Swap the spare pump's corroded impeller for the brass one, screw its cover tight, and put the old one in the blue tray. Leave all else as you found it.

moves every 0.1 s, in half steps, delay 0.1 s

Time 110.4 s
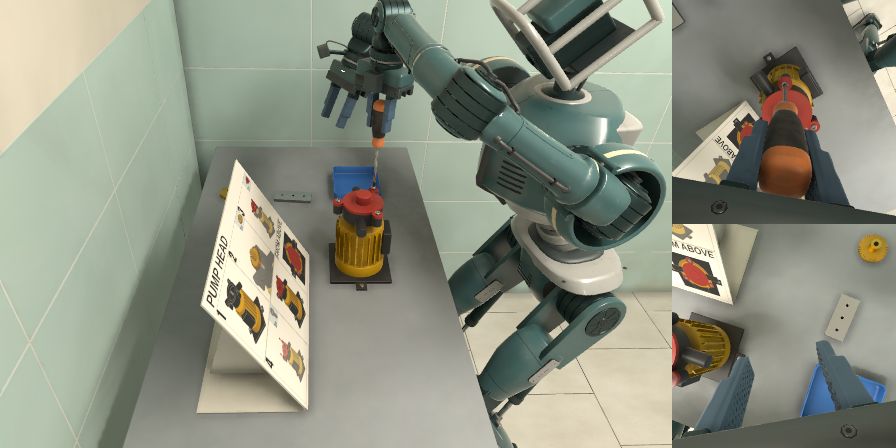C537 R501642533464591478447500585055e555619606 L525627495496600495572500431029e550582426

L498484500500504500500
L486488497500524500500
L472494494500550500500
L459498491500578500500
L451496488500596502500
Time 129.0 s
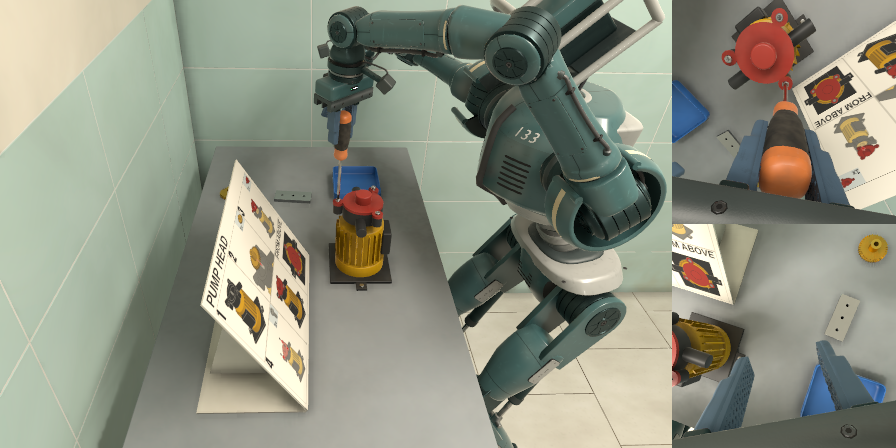C537 R501642533464591478447500585055e555619606 L505627482495600505428500431029e567564435

L500494500500508498500
L502490500500548500500
L502490500500594500500
L502496500500616500500
L500498500500622500500
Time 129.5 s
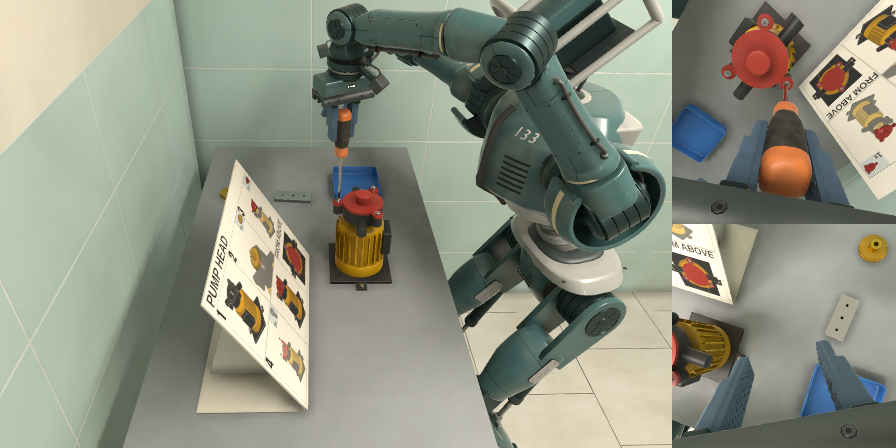C537 R501642533464591478447500585055e555619606 L506626483498600506409500460029e565566432

L502500500502622502500
L502500500502622502500
L502500498500622502500e476524494
L500500498500622502500
L502500500500622502500
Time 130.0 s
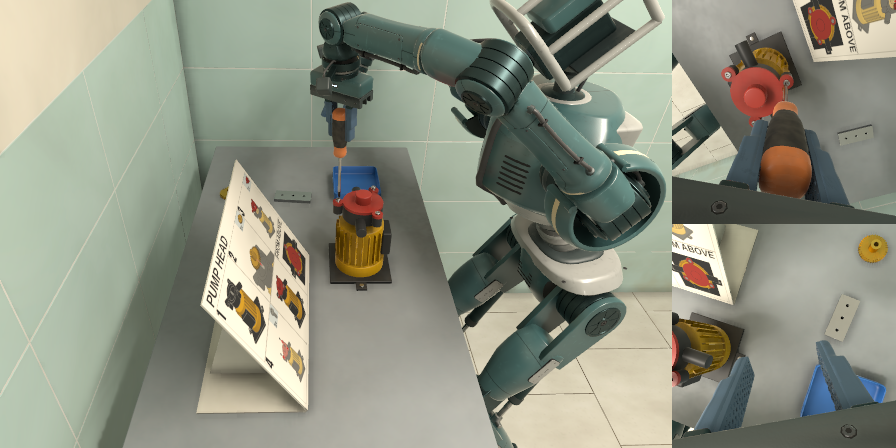C537 R501642533464591478447500585055e555619606 L506626482504600505424500564029e557573427

L500500498500622500500
L500500498500622500500
L500500498500622502500e490514503
L500500498500624502500
L500500500500624502500
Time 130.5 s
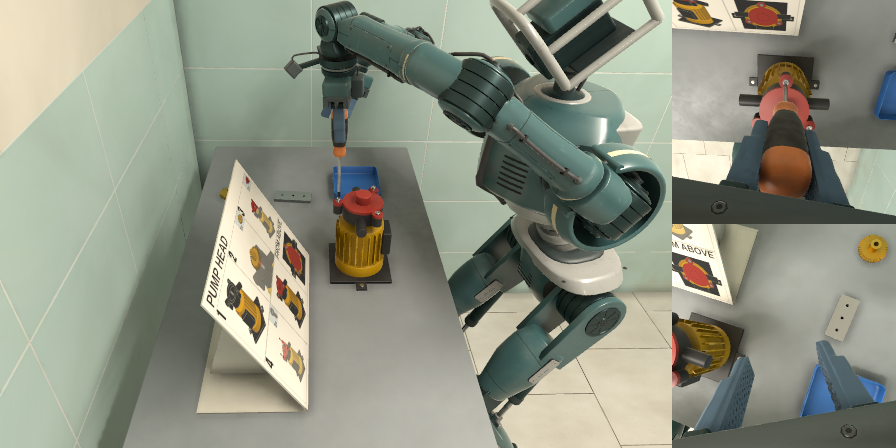C537 R501642533464591478447500585055e555619606 L506626482506600499525500597029e552579427

L498502500500622500500
L498500498500622500500
L500500498500622500500e495508490
L498500500502622502500
L498500500502622502500
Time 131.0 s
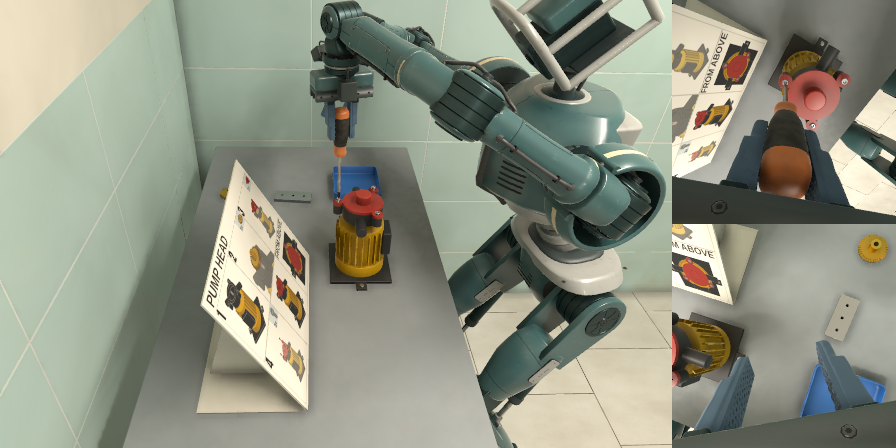C537 R501642533464591478447500585055e555619606 L506626482501600494598500520029e550583426

L498500500500622500500
L500500502500622500500
L498500502500622502500
L498500500500622502500e495512486
L500498500500622502500
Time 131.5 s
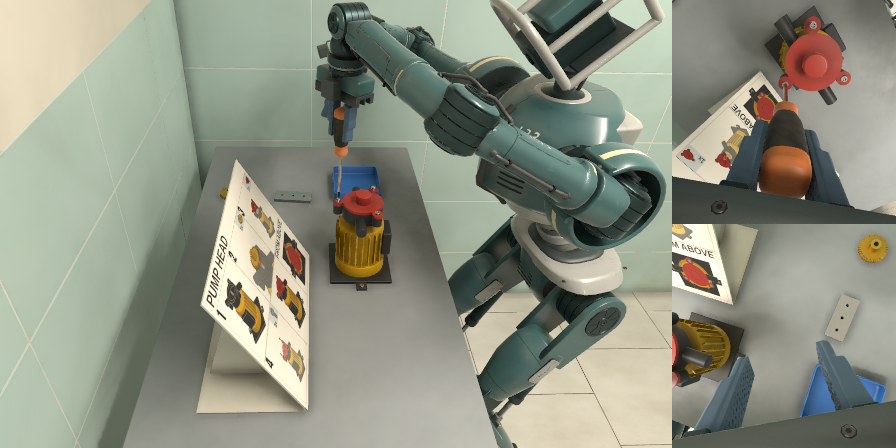C537 R501642533464591478447500585055e555619606 L505626482495600497560501420029e547587422

L502498502500624500500
L500500502500624500500
L500504502500622502500
L500506502500614502500
L502512502500572502500
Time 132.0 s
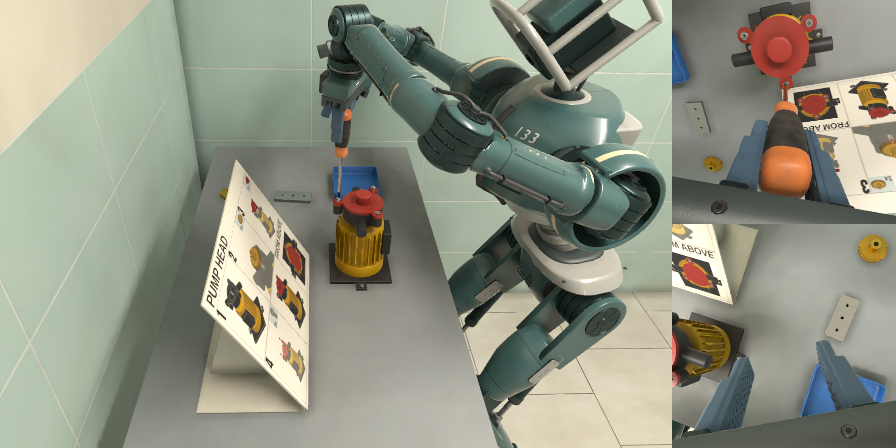C537 R501642533464591478447500585055e555619606 L505626482495600504454501411029e545592418

L500516500500520500500
L500514500500456500500
L498512500500404498500e506484502
L498512500498380498500e510478507
L498512498498376496500e507482511
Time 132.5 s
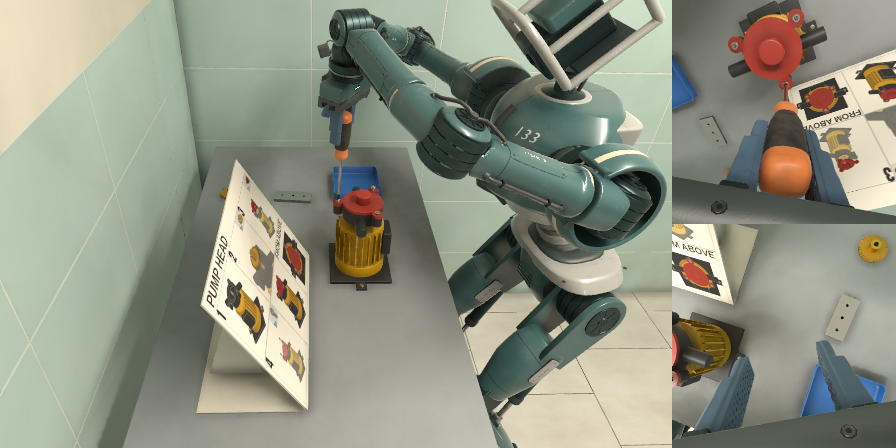C537 R501642533464591478447500585055e555619606 L505628482494600503466501406029e545591418

L500512498500376498500e507484511
L500512498500374498500e507484513
L500512498498374498500e507484517
L500512498498376496500e507486517
L500512498498376496500
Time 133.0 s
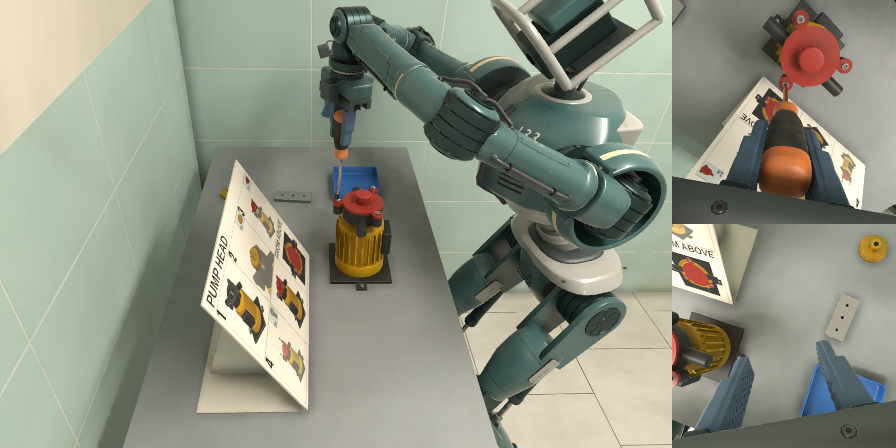C537 R501642533464591478447500585055e555619606 L505628482495600497561501421029e547587421

L502512500498374498500
L502512500498374498500
L502512500498374498500
L502512500500376496500
L502512500500376496500e510486507
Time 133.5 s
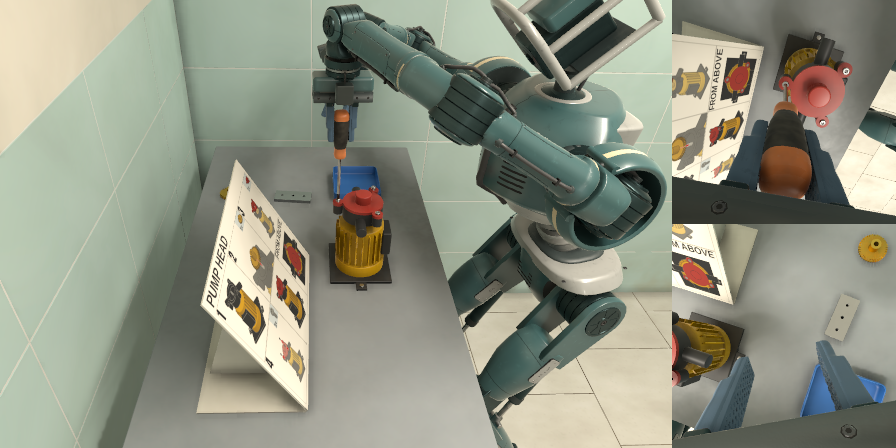C537 R501642533464591478447500585055e555619606 L506627482501600495595500532029e549583425

L502512502500374496500
L502512502498374498500
L502512504498376496500
L502512502500376496500
L502512502500374496500
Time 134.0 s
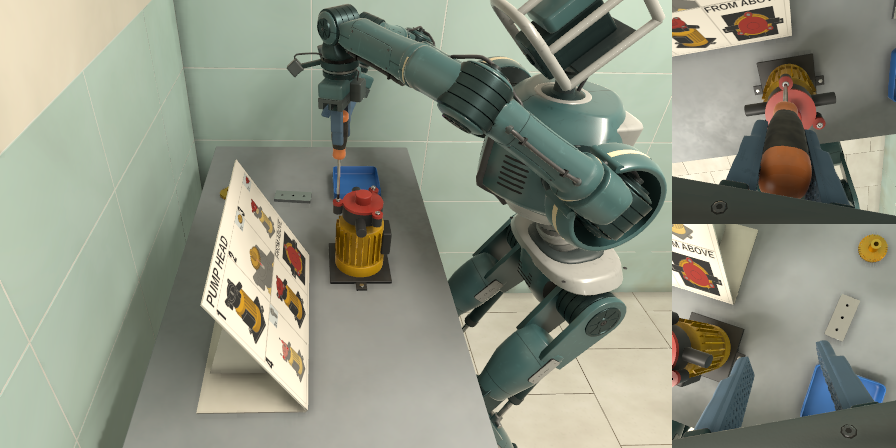C537 R501642533464591478447500585055e555619606 L506627482506600500513500599029e552579426

L500512504500374496500
L500512504498376496500e520476504
L500512504498376496500e524472506
L500512502500374498500e525470508
L500512502500374498500
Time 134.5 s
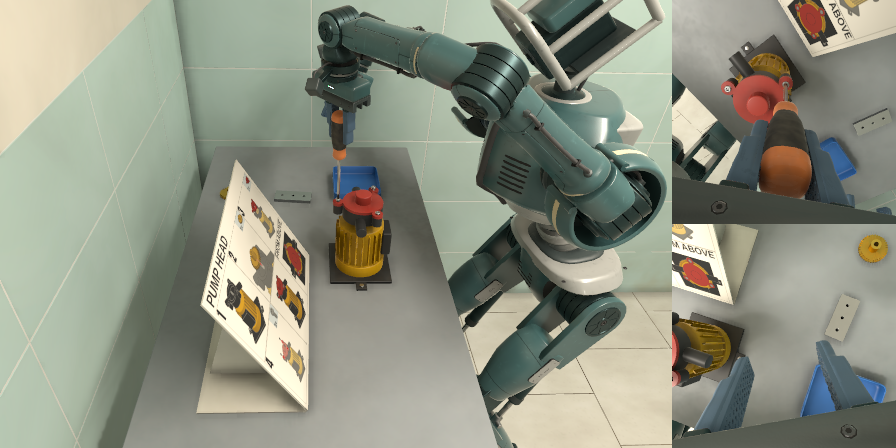C537 R501642533464591478447500585055e555619606 L506627482503600506416500554029e558572427

L498514502500376496500
L498514502500376496500
L498514502500374496500
L498514500500382498500e533476539
L498514500500424498500e524484532
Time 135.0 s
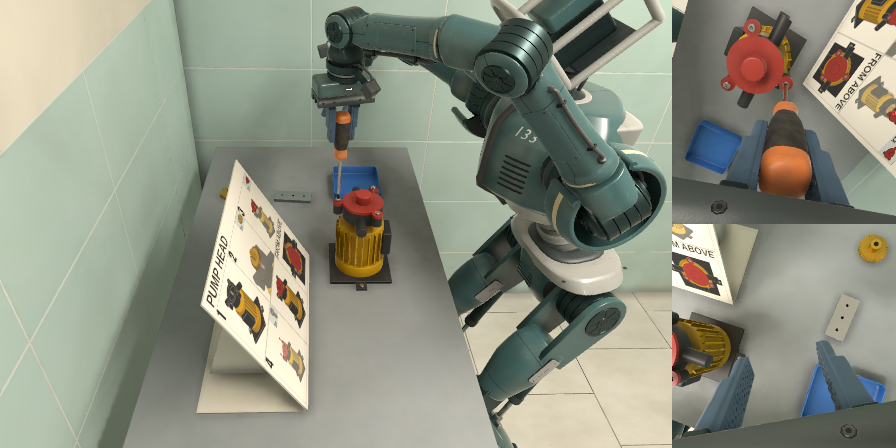C537 R501642533464591478447500585055e555619606 L505627482497600506409500458029e564566431

hold
hold
hold
L500504502
L500496502500506498500
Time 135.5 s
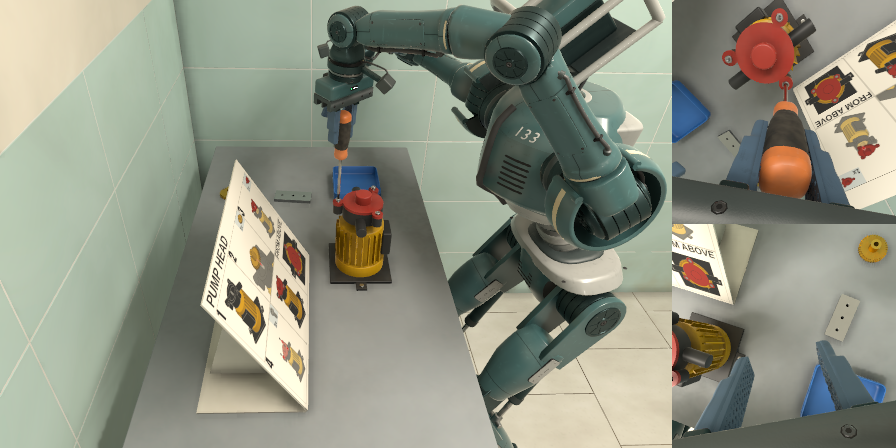C537 R501642533464591478447500585055e555619606 L505627482496600505428500431029e567564434

L500492502500548498500
L502490500500594500500
L502494498502616500500
L502498498502620500500
L502500500500622502500
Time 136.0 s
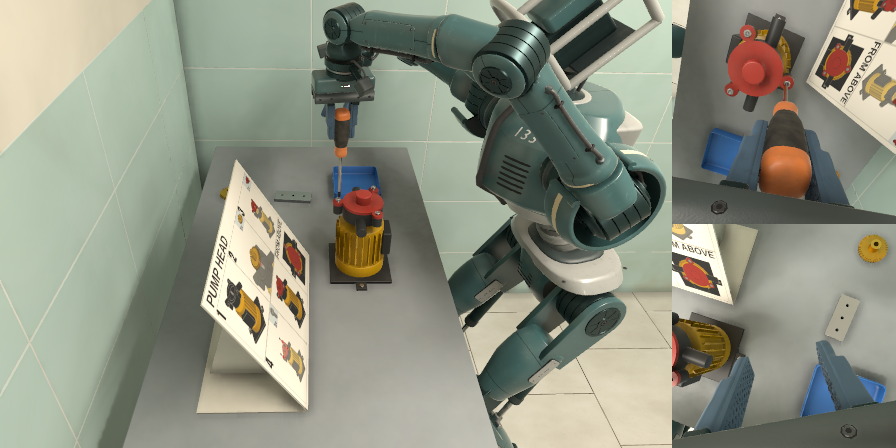C537 R501642533464591478447500585055e555619606 L506626482501600507400501492029e563567430

L502500500500622502500
L502500500500622502500e476524496
L500500498500622502500
L500500498500624502500
L500502498500622500500
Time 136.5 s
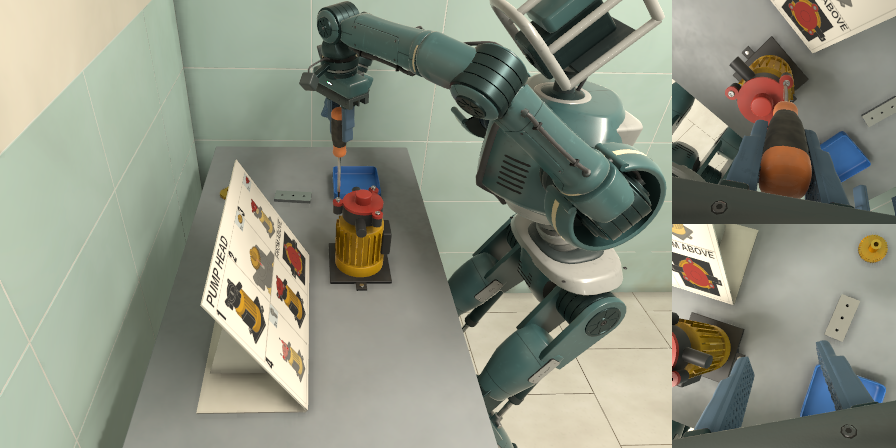C537 R501642533464591478447500585055e555619606 L506626482506600502459500591029e555576427

L500502498500622500500
L500500498500622502500e490514501
L500500498500622502500
L500500500500622502500
L500500500500624500500
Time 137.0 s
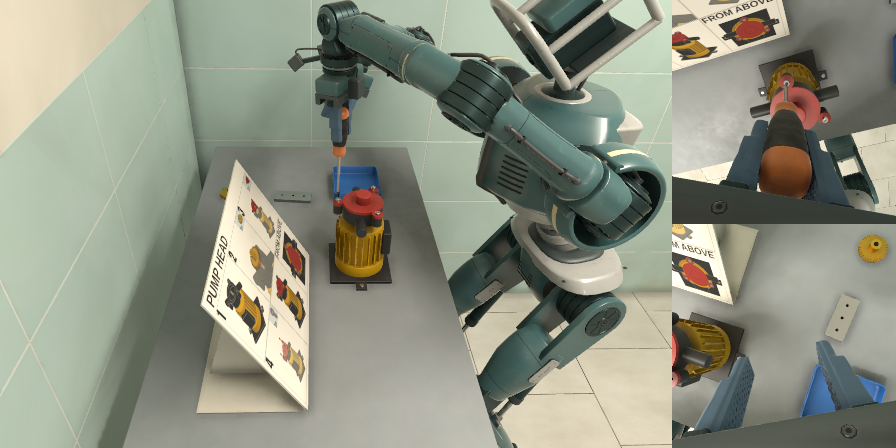C537 R501642533464591478447500585055e555619606 L506626482504600496564501577029e551581427

L498500498500624500500
L498500498500622500500e495510490
L498500500502622500500
L498500502500622500500
L498500500500622502500
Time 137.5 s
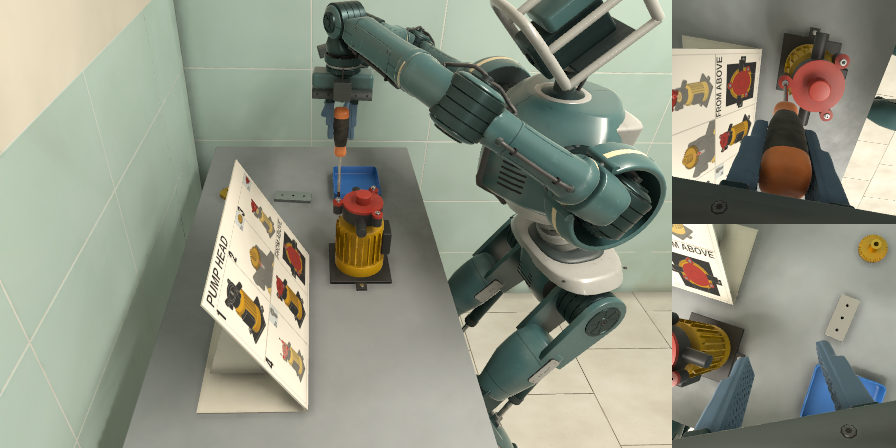C537 R501642533464591478447500585055e555619606 L505626482498600494597500475029e549584424

L500500500500622502500
L500500500500622500500
L498500502500622500500e493514485
L498500502500622500500
L500500502500624502500
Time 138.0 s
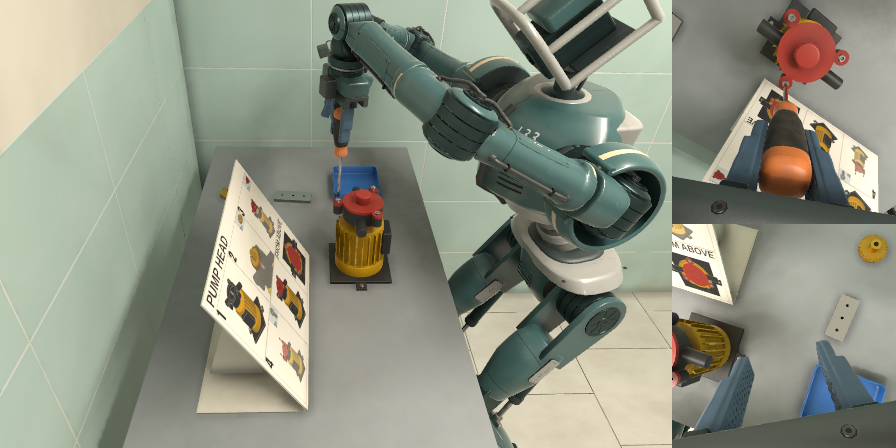C537 R501642533464591478447500585055e555619606 L505626482494600499531501405029e547588421

L502500502500624502500
L502502502500622502500
L500506502500614500500
L500512500500572500500
L500516500500528500500
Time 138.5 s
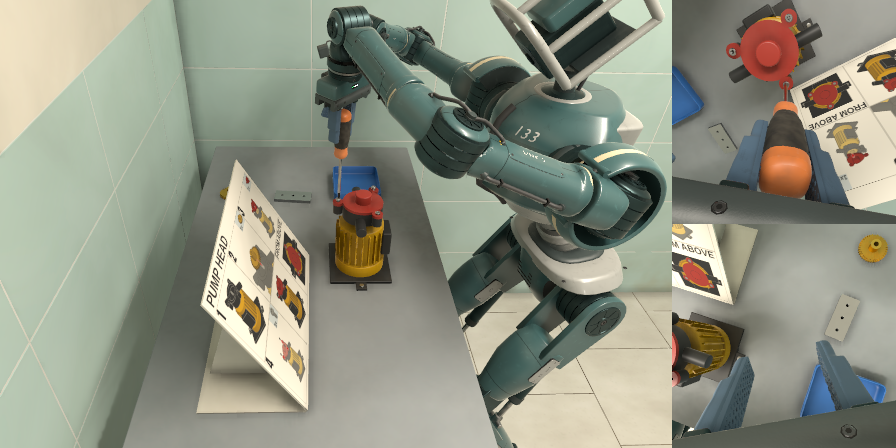C537 R501642533464591478447500585055e555619606 L505627482496600505430501429029e544594418

L502514500
L500514502500494500500
L500514500500458498500
L498514500500420496500e506486502
L498514500500402496500
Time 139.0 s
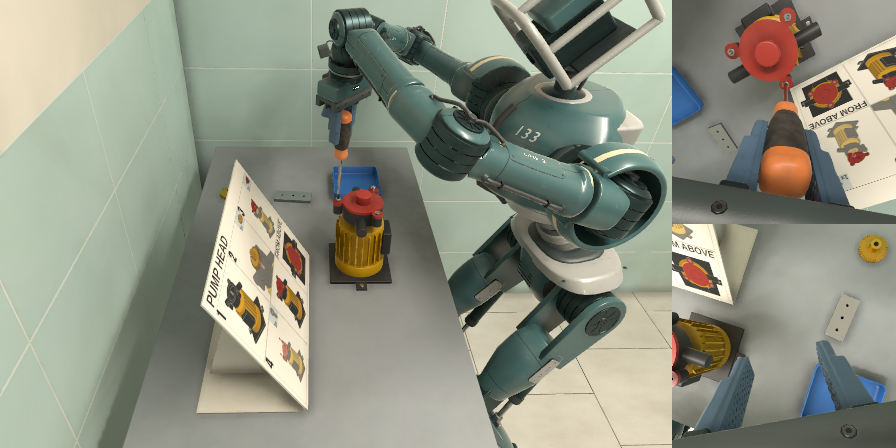C537 R501642533464591478447500585055e555619606 L505627482494600504450501413029e545593418

L498514500498398496500
L500514500498398498500
L500514500500398498500
L500514498500398498500
L500514500500398496500
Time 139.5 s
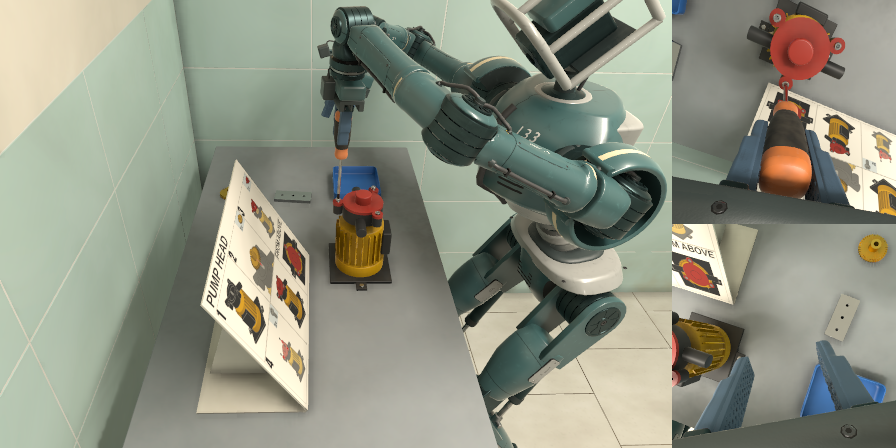C537 R501642533464591478447500585055e555619606 L505627482493600499530501404029e546589419

L500514500500398496500
L500514500500404498500
L500514500500438498500
hold
L498514500500494498500
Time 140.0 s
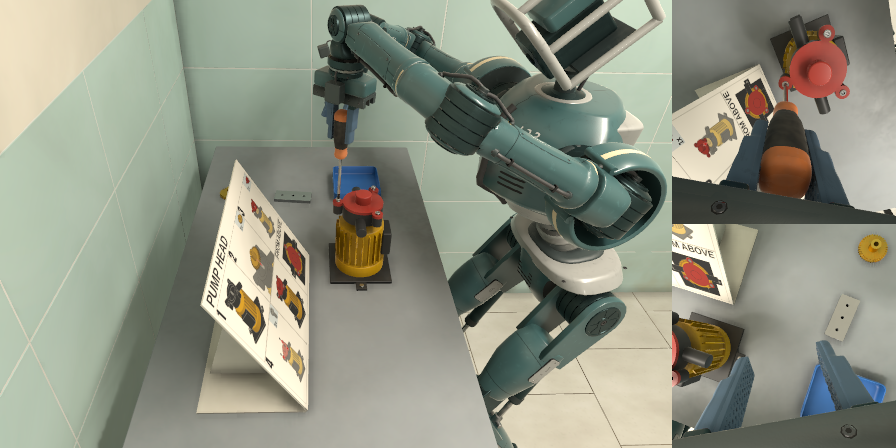C537 R501642533464591478447500585055e555619606 L505627482496600495585501448029e547587422

hold
hold
L500510502
L500506502
L500502502
L500498500
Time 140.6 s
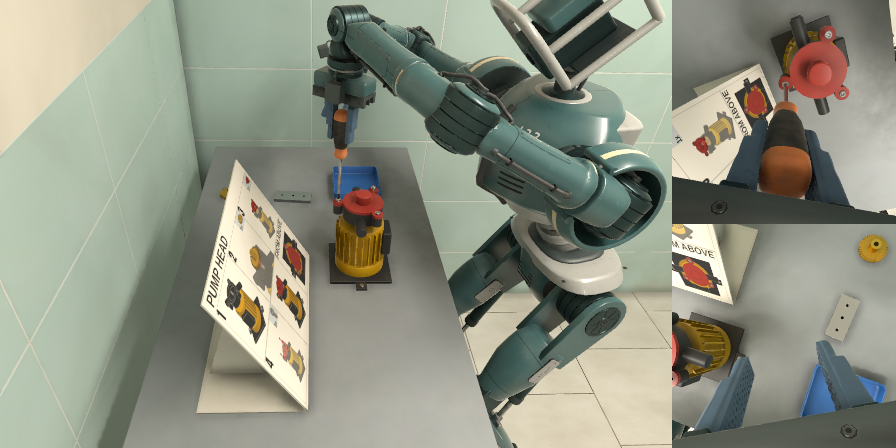C537 R501642533464591478447500585055e555619606 L505627482496600495586501448029e547586423

L500492500
L502486498500504500500
L509488493498524500500e507490490
L515494485500550500500e506494474
L522496476500574500500
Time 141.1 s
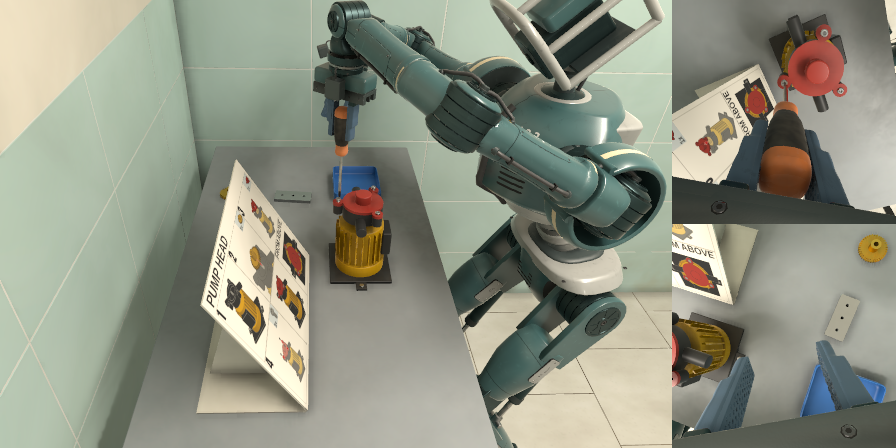C537 R501642533464591478447500585055e555619606 L506625481497600495582500442029e548585422

L526496470500592502500
L529496468500600502500
L530498470500600500500
L536500479500600500500
L541504489500602500500
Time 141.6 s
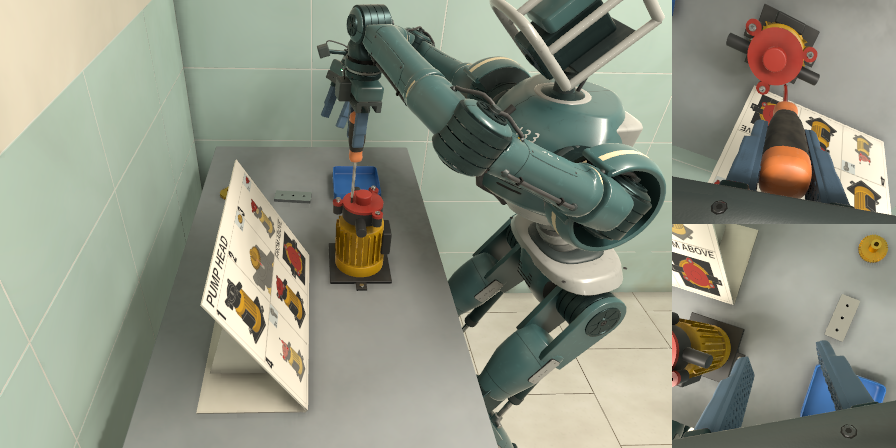C537 R501642533464591478447500585055e555619606 L514625473494600500505501400029e549589407

L545506493498602500500e500518470
L543508493498598500500e500518474
L537506495500584500500e498518480
L528506496500566500500
L516502497500538500500
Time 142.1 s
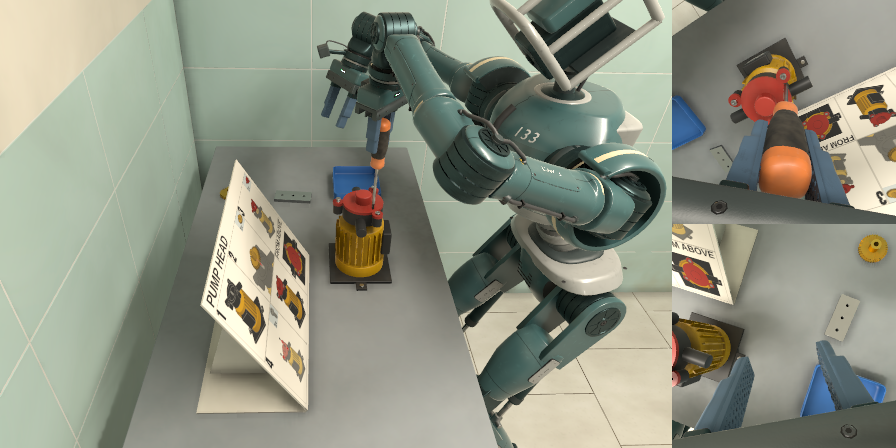C537 R501642533464591478447500585055e555619606 L524626472496600505428501430029e548594400

hold
hold
hold
L500504502
L500508504
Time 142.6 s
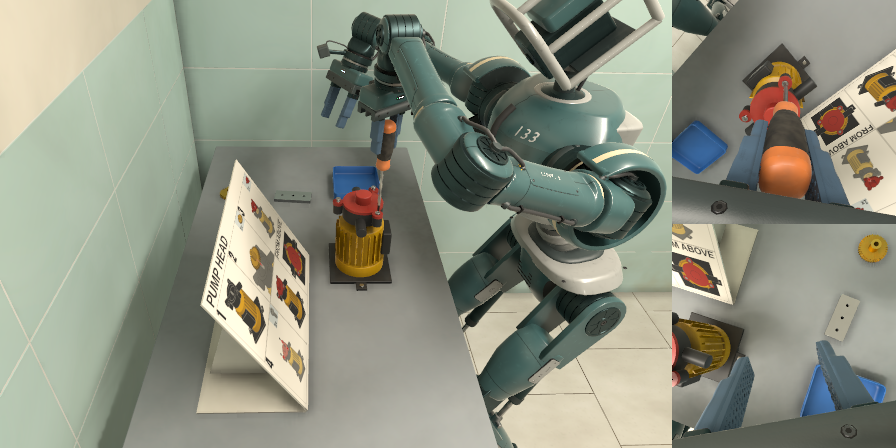C537 R501642533464591478447500585055e555619606 L526626471497600506421501438029e548595400

L500514502
L500516500500494500500
L500512500500470500500
L500512500500440500500
L498512500500412498500
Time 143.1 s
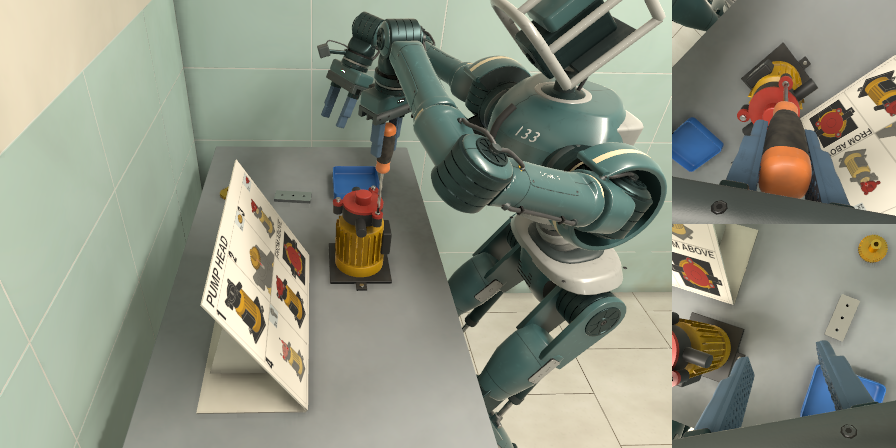C537 R501642533464591478447500585055e555619606 L526628472496600505427500432029e548595400

L498512500500390498500e512474503
L498512498500380498500e516468505
L500512498500378498500e515468507
L500512498500378498500e513470509
L500512498500378498500e513472511
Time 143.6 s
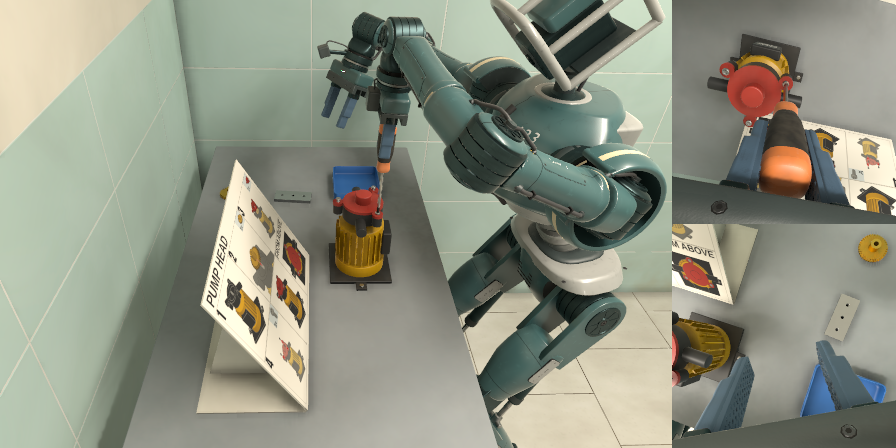C537 R501642533464591478447500585055e555619606 L526628471493600499525501403029e552586402

L500512500500378498500e513472513
L500512500500378498500e513472513
L500512500500378498500e515472513
L500512500500378498500
L502512500500378500500
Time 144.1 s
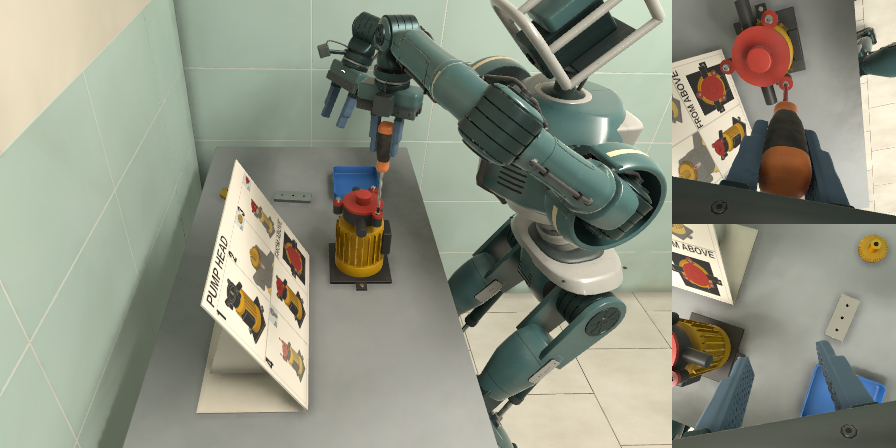C537 R501642533464591478447500585055e555619606 L526628471498600494598500479029e556578406

L502512500500378500500
L502512500500378498500e521472512
L500512502500378498500
L502512502500378498500
L500512502500378498500
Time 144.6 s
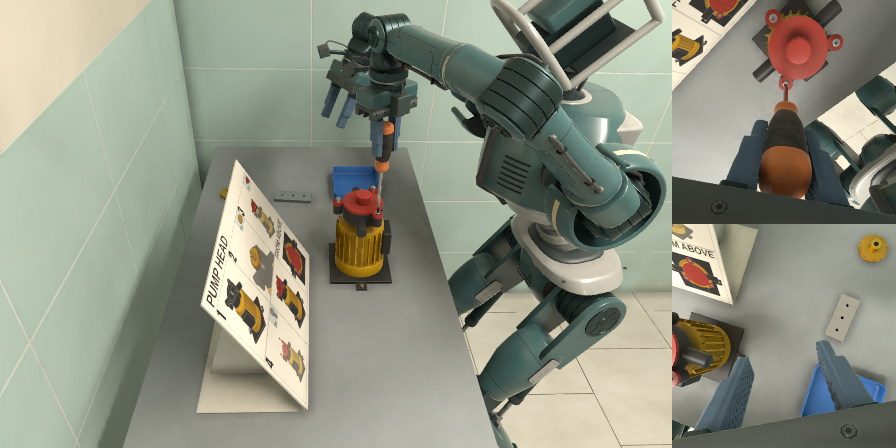C537 R501642533464591478447500585055e555619606 L526628471504600496571500570029e561572408

L500512502500376498500e527470512
L500512502500378498500e531466516
L500512502500378498500
L500512504500378498500
L500512504498378498500
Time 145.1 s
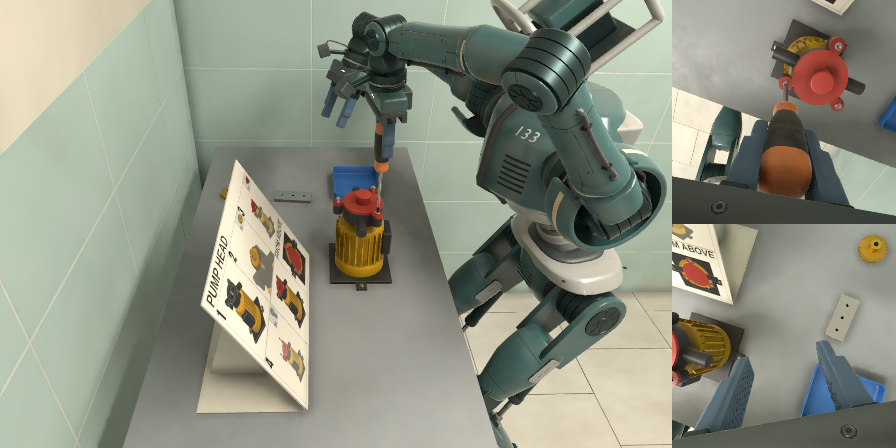C537 R501642533464591478447500585055e555619606 L526628471506600503458500591029e570562412

L500512504500378498500
L498512502500378498500e532478521
L498512500500378498500e521486512
L498512500500378498500e523484516
L498512500500380498500
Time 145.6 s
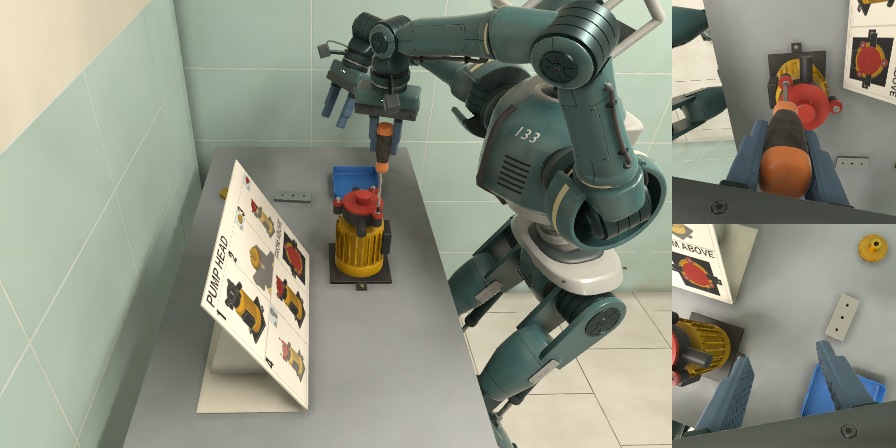C537 R501642533464591478447500585055e555619606 L526628472500600507400500504029e578556417

L498512500500396498500
L500512500500420500500
L500512500500454500500
hold
hold
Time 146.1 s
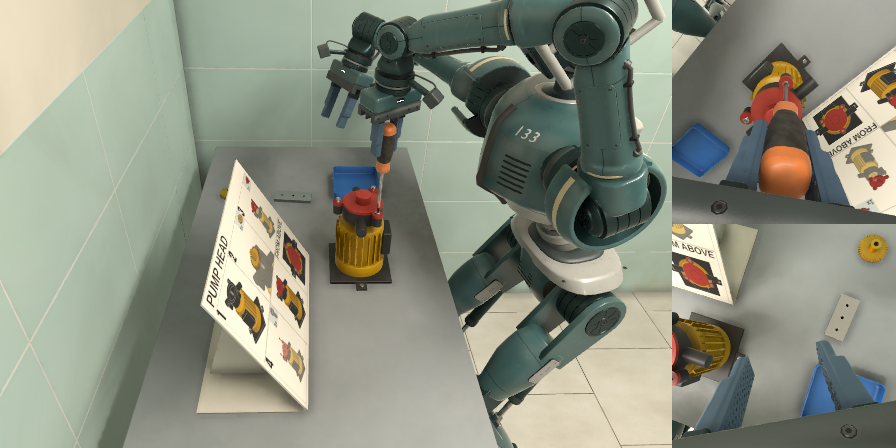C537 R501642533464591478447500585055e555619606 L526628472496600506420500439029e585553424

L500498500
L500488500500508500500
L502486502500548500500
L502490502500594500500
L502496500500618500500
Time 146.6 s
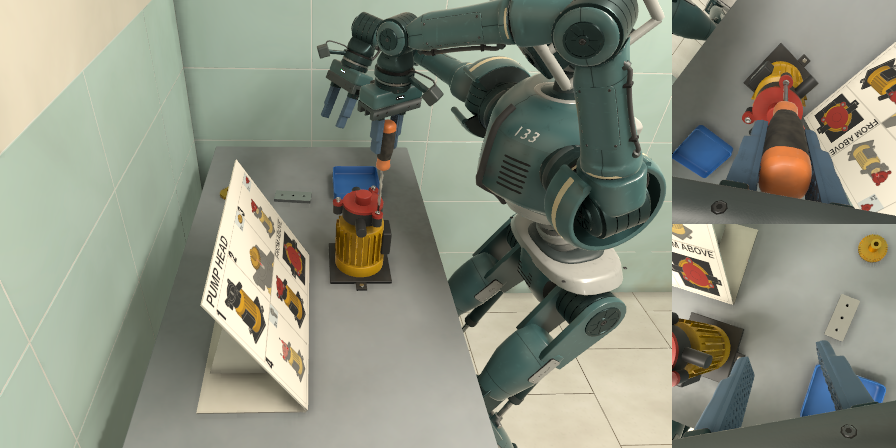C537 R501642533464591478447500585055e555619606 L526626472497600506413500450029e584553422

L500500498500622500500
L502500500500622502500
L502500500500622502500
L502500498500620500500e461534481
L502500498500620500500
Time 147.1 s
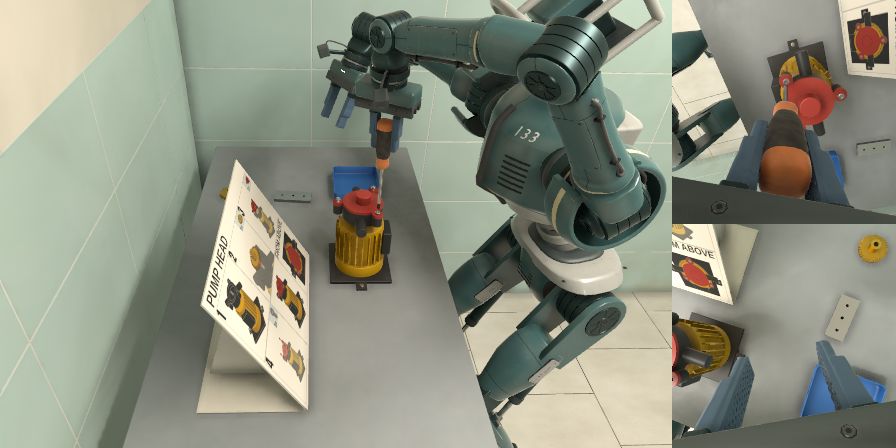C537 R501642533464591478447500585055e555619606 L527626472504600505423500564029e569564410

L502500498500622502500
L500500498500622502500
L498500498500622500500e470530496
L498500498500622500500
L500500498500622502500
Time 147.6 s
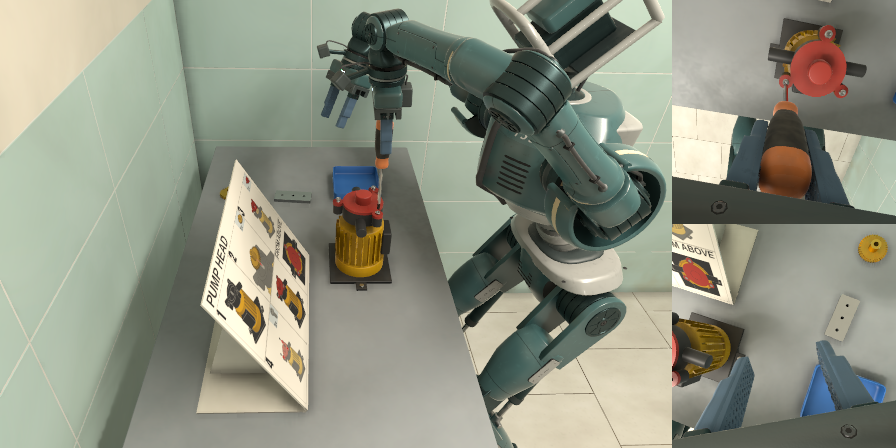C537 R501642533464591478447500585055e555619606 L527626471507600499513500599029e562571408

L500500498500622502500
L500500498500622500500e478526496
L498500500500624500500
L498500500500624500500
L498502500500622502500e485526493
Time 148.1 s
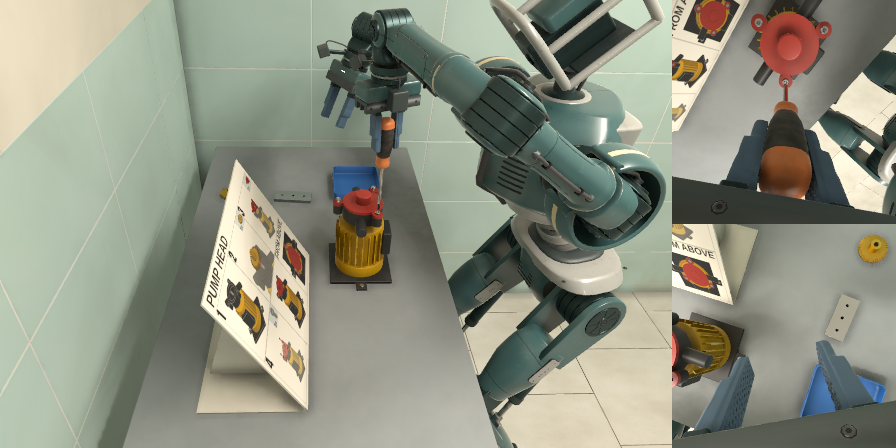C537 R501642533464591478447500585055e555619606 L526626471501600494598500520029e554580405

L498502500500622502500
L498500500498622502500
L498500502498622500500
L500500502500622500500e491522489
L500500502500622500500e501506486
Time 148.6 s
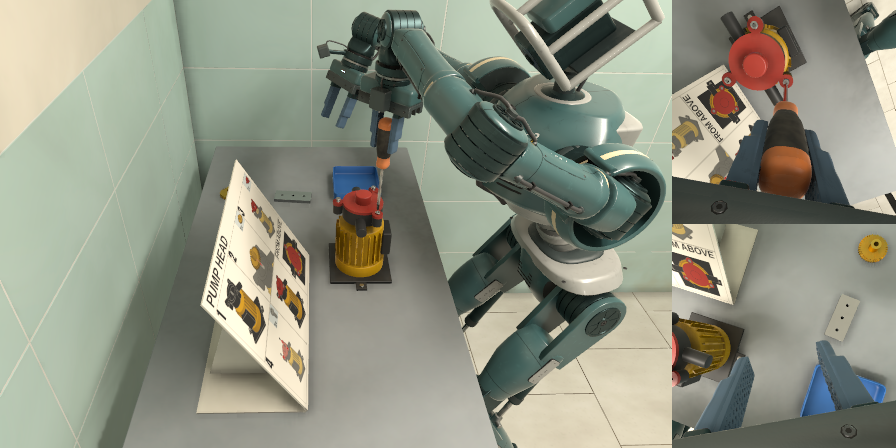C537 R501642533464591478447500585055e555619606 L526626471494600496561500421029e551588403

L500498502500622502500
L500500502500622502500e491522491
L500502502498622500500e497512490
L502502502498622500500e497512492
L502504502500614502500
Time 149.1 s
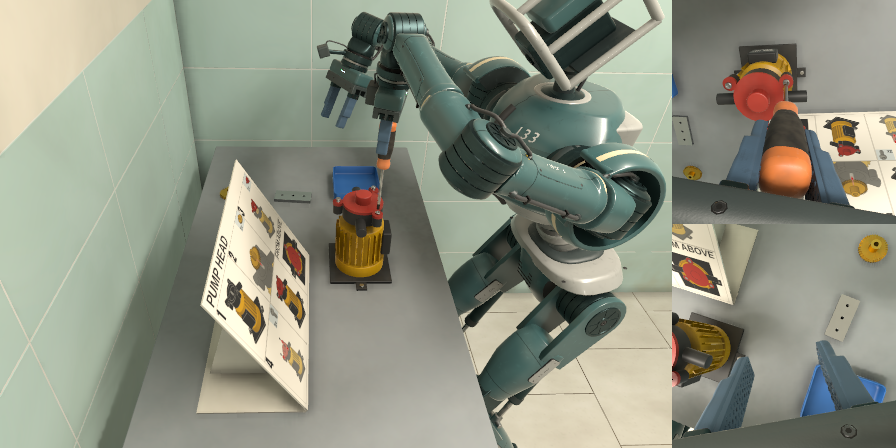C537 R501642533464591478447500585055e555619606 L526626472494600503455500410029e550591400

L500512500500574502500
L498518500500520500500
L500512500500454498500
L500506500500404498500e514470501
L500506500500382498500
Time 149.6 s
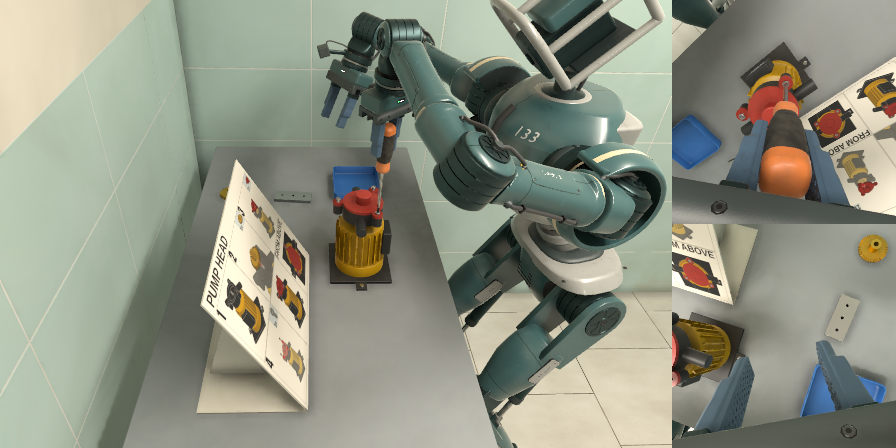C537 R501642533464591478447500585055e555619606 L526628472495600505431500427029e549594400

L500506498500378498500
L500506498500376498500
L500506498500374498500e517464513
L502506500500374498500
L502506500500376498500
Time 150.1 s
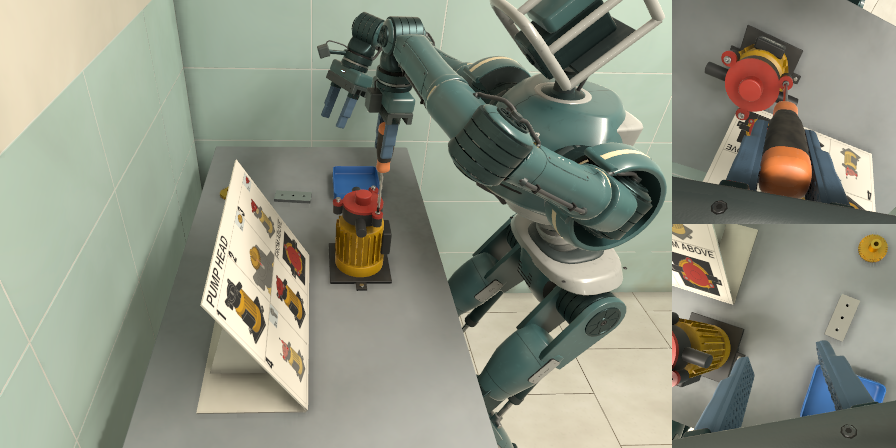C537 R501642533464591478447500585055e555619606 L526628471494600498543501410029e554583403

L502506500500376498500e517466517
L502506500500374498500
L502506500500374498500
L502506500500376498500e521472516
L502506500500376500500
